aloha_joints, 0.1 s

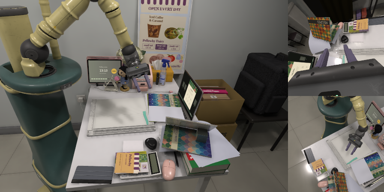R joints -51 43 2 115 -88 50 -15, 496 282 231, 73 -30 -61, -50 -84 -18, 48. Torso joints 722. Camera 933 -326 670, -49 68 -55, 79 61 5
[-0.886, 0.746, 0.028, 2.009, -1.533, 0.881, -0.262, 0.44, 0.722]

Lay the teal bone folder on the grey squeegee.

[-0.871, 0.850, 0.078, 1.897, -1.375, 0.872, -0.374, 0.44, 0.722]
